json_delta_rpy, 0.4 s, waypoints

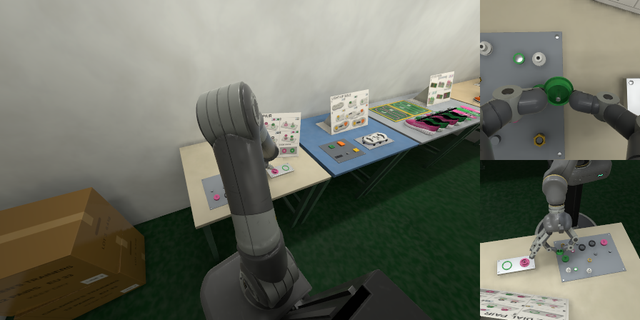R 520 -274 98, 46 -10 -88, -22 -97 -1, 21, tips 0 -25 158, 30 115 165, 0 19 160, -30 115 165. Camera 11 114 777, 62 -37 -70, -52 -86 0

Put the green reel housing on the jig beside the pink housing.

{"arm": {"position": {"x": -35.1, "y": -146.6, "z": -3.5}, "rotation": {"roll": 0.5, "pitch": 3.8, "yaw": -13.5}, "grip": 0.04, "thumb": {"thumb_x": 0.0, "thumb_y": 1.7, "thumb_z": -0.6}, "index": {"index_x": 0.0, "index_y": 0.4, "index_z": -0.3}, "middle": {"middle_x": 0.0, "middle_y": -2.4, "middle_z": -1.3}, "ring": {"ring_x": 0.0, "ring_y": 0.4, "ring_z": -0.2}}}
